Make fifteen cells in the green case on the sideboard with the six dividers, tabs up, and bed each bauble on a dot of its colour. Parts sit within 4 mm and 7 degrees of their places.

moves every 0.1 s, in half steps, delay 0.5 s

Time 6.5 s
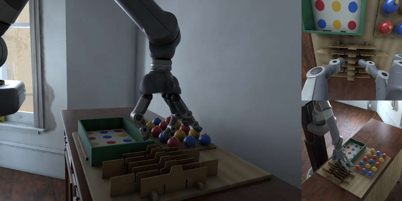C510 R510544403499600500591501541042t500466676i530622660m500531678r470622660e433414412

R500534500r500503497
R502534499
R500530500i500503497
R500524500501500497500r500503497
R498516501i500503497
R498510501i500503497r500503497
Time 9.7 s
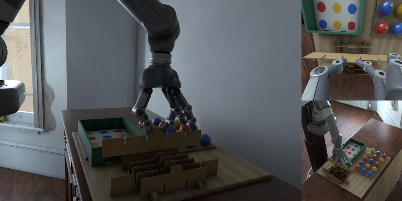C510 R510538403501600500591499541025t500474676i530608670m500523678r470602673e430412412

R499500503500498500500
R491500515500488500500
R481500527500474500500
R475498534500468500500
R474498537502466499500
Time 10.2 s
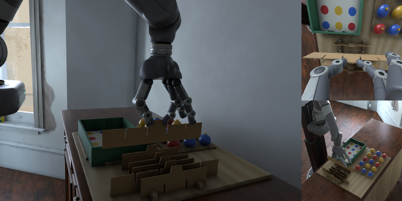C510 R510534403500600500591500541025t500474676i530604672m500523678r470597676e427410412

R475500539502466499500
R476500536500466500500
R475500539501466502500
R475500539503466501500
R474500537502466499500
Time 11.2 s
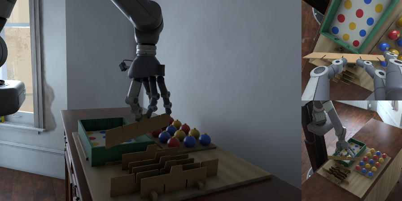C510 R499534420500600502557498582025t500474676i530600675m500523678r470597676e420406414

R474498537502466499500
R474500537501466502500
R477500538502466499500
R477500538502466499500
R474500537502466499500
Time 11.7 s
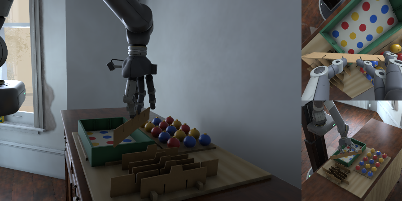C510 R491534431500600504526497596025t500474676i530600675m500523678r470597676e415403415

R472500538503466501500
R474502537503466501500
R477504538502468499500
R476508536500472500500
R477510533500476500500
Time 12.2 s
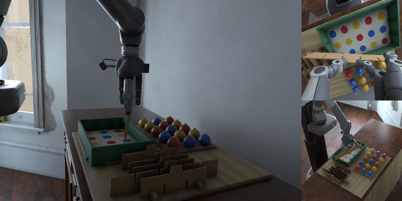C510 R484534441499600504493495600025t500474676i530600675m500523678r470597676e412402417

R484514524502486499500
R491514515
R495510504
hold
R500500500500500500500
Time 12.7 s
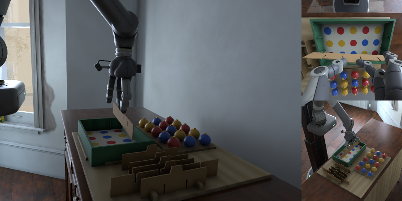C510 R477535452498600505463495593025t500474676i530600675m500523678r470597676e410401419

hold
hold
R502502499
R503504501498498501500
R501508502
R501510502
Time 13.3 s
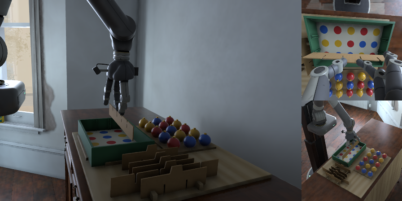C510 R476538454498600506459494591025t500474676i530600675m500523678r470597676e411402419

R500510500
R500510500
R500510500
R501506497
R502502495
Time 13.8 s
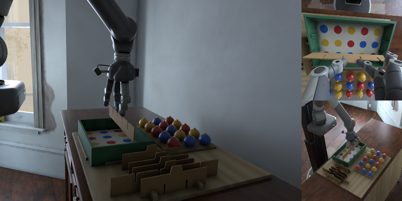C510 R476539455497600505458495591025t500474676i530600675m500523678r470597676e413402420

R501504497497500499500
R499508503493500499500
R498510505492500497500
R499510503
R498508501
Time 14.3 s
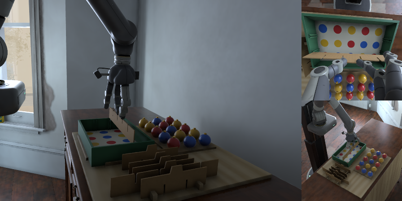C510 R476541454498600505458495591025t500474676i530600675m500523678r470597676e415403420

R499508503
R499510503
R500512500
R500512500
R500510500
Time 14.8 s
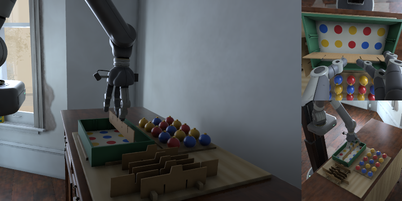C510 R476544455499600500458499591025t500474676i530600675m500523678r470597676e416404422

R500510500
R500510500
R500510500
R499510498
R499510498
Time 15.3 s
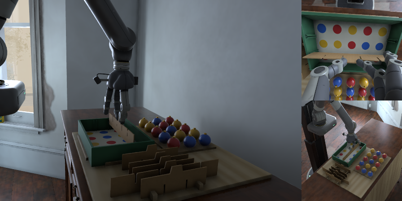C510 R476547455499600500458499591025t500474676i530600675m500523678r470597676e418405422

R500510500
R500512500
R500512500
R500510500
R500510500
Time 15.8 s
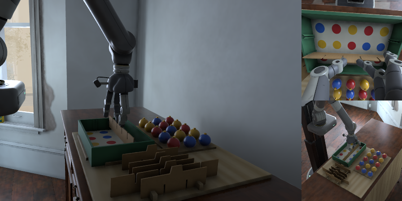C510 R476550455499600500458499591025t500474676i530600675m500523678r470597676e420406423

R500508500
R500504500
hold
hold
Rt500505499m500492498
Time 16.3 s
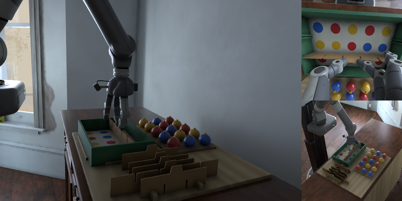C510 R476553455499600500458499591025t500474676i530600675m500523678r470597676e423407423

Rt500501500m500499500
Rt500499500m500501500
Rt500497500m500502500
Rt500496500m500503500
Rt500494500i500505497m500506500r500505497
Ri500514491m500507500r500515491
Ri500515491m500507500r500520487
Rt500498500i500515490m500505500
Ri500512490m500501500r500513490
R500498500i500509493m500499500r500509493
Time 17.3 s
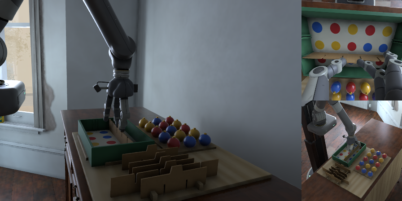C510 R476554455499600501458499591032t500471676i530600675m500526678r470597676e423407423

R500496500i500506495
R500488500i500504497r500503497
R500474500
R504462494500504500500r500501499
R513456479498514501500
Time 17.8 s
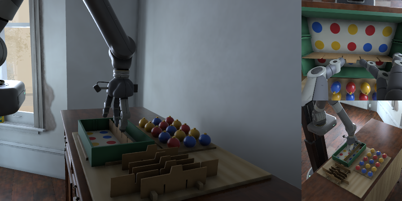C510 R476554455499600500458499591043t500467676i530619661m500533678r470619661e423407423

R522460465498524501500
R530476453500530500500
R532490443500534500500
R536498441500536500500
R536502441500538500500
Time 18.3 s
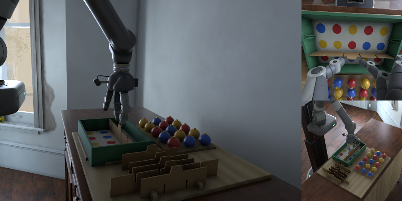C510 R476547454499600500461499592042t500467676i530624658m500532678r470624657e419405422

R536502441500538500500
R534502442500536500500
R534500442497536499500
R534502442497536499500
R536502441500536500500
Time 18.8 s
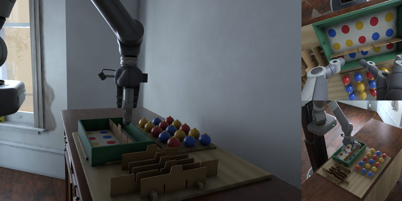C510 R485542440499600500491500600042t500467676i530624658m500532678r470624657e417404419

R536502441500536500500
R536502441499536498500
R534500442499536498500
R534500442500536500500
R536500441500536500500
